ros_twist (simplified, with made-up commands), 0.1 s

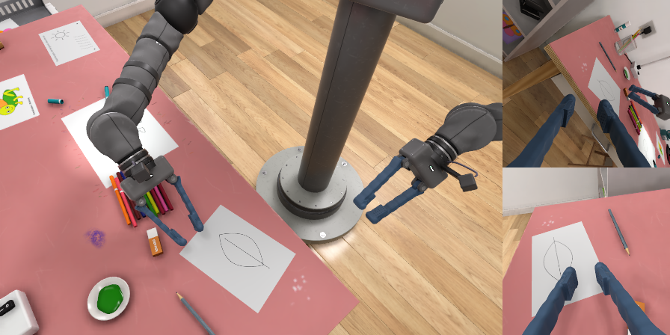R 686 -80 62, 19 78 -59, 97 -24 0, 28. L 456 217 96, 79 -37 -49, 9 -71 70, 35. Camera 842 165 696, -48 -29 -83, -53 85 1

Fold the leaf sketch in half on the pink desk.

right_twist: {linear: {x: 0.000, y: 0.000, z: 0.000}, angular: {x: 0.00, y: 0.00, z: 0.00}}
right_gripper: {position: 0.028}
left_twist: {linear: {x: 0.000, y: 0.000, z: 0.000}, angular: {x: 0.00, y: 0.00, z: 0.00}}
left_gripper: {position: 0.035}
